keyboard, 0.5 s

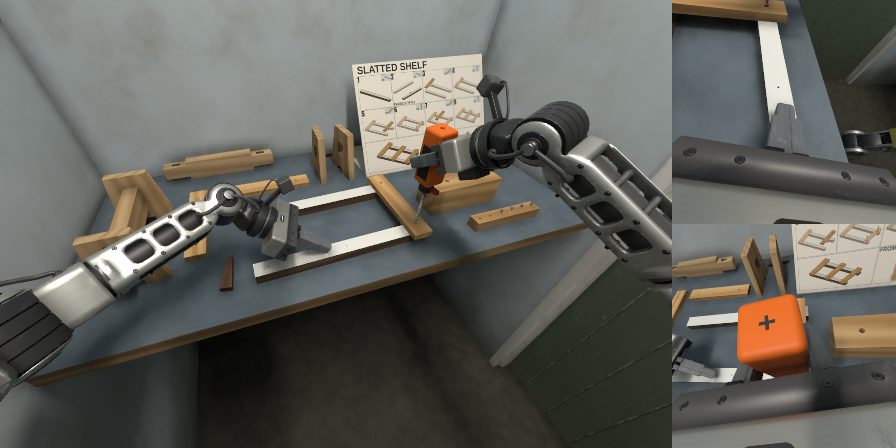R 172 265 474, -40 56 72, 87 0 49, 42. L -24 419 393, 83 56 6, 6 1 -100, 0. Base. Camera 456, 0 67 74, 100 0 0

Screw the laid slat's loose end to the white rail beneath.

R> f1 x40
